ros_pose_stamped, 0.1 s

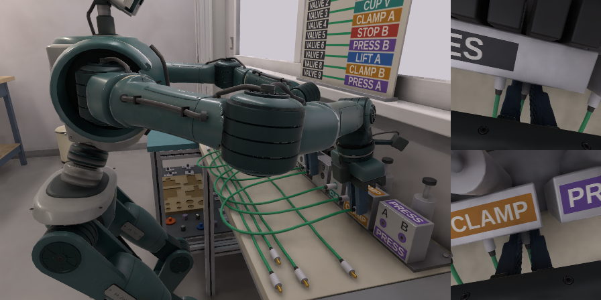R 536 -296 857, 22 0 -98, 0 -100 0, 12. L 535 -95 857, 21 0 -98, 0 -100 0, 12. Base. Camera 140 -765 1184, 20 92 -34, 98 -22 0
right_pose: {position: {x: 0.5358, y: -0.2955, z: 0.8573}, orientation: {x: 0.994, y: 0.000, z: 0.109, w: 0.002}}
right_gripper: {position: 0.0116}
left_pose: {position: {x: 0.5352, y: -0.0946, z: 0.8570}, orientation: {x: 0.994, y: 0.000, z: 0.106, w: 0.001}}
left_gripper: {position: 0.0116}
base: {forward: 0.0000, left: 0.0000, turn_left: 0.000}

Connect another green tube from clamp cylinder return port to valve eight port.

right_pose: {position: {x: 0.5337, y: -0.2955, z: 0.8573}, orientation: {x: 0.994, y: 0.000, z: 0.109, w: 0.002}}
right_gripper: {position: 0.0266}
left_pose: {position: {x: 0.5348, y: -0.0939, z: 0.8570}, orientation: {x: 0.994, y: 0.000, z: 0.106, w: 0.001}}
left_gripper: {position: 0.0266}
base: {forward: -0.0001, left: 0.0001, turn_left: 0.000}
